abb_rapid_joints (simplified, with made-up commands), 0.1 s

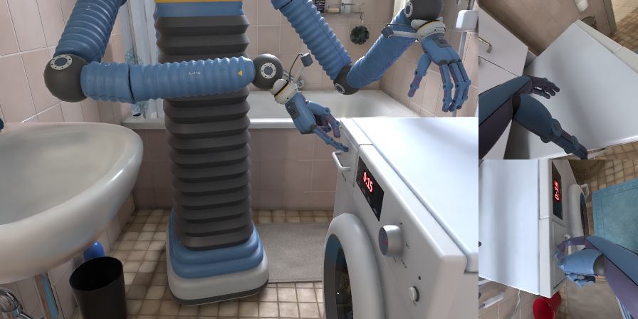R joints 54 17 -84 104 42 -49 149, 549 296 854, -14 95 -29, 61 -15 -78, 0, tips 35 90 107, 25 120 141, 5 31 68, -9 29 61. L joints 7 35 12 118 37 -89 7, 602 508 911, 0 0 -100, -100 0 0, 116, tips 15 27 139, 23 -111 142, 6 -111 142, -11 -111 137. Torso joints 439. Camera 1362 -134 1135, -90 18 -40, 20 98 -2
T_ROB_R: MoveAbsJ [54.5,17.4,-84.0,104.1,41.6,-49.3,148.6], v10, fine, tool0;
T_ROB_R: g_MoveTo 0.0;
T_ROB_R: Set_thumb [34.7,89.9,106.8];
T_ROB_R: Set_index [25.1,119.9,141.4];
T_ROB_R: Set_middle [5.3,30.7,67.7];
T_ROB_R: Set_ring [-9.2,29.0,61.0];
T_ROB_L: MoveAbsJ [7.1,35.5,12.2,117.6,36.7,-89.1,6.7], v10, fine, tool0;
T_ROB_L: g_MoveTo 116.2;
T_ROB_L: Set_thumb [15.1,26.8,138.8];
T_ROB_L: Set_index [23.1,-110.9,142.2];
T_ROB_L: Set_middle [6.0,-110.8,142.1];
T_ROB_L: Set_ring [-10.6,-111.5,137.5];
Set_torso [438.8];

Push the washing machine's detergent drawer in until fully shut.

T_ROB_R: MoveAbsJ [53.6,20.6,-83.7,106.0,43.5,-45.7,145.8], v150, fine, tool0;
T_ROB_R: Set_thumb [35.2,89.9,107.6];
T_ROB_R: Set_index [35.7,113.6,143.9];
T_ROB_R: Set_middle [5.4,30.2,68.5];
T_ROB_R: Set_ring [-9.2,29.0,60.9];
T_ROB_L: MoveAbsJ [7.1,35.5,12.2,117.8,36.6,-89.2,6.9], v20, fine, tool0;
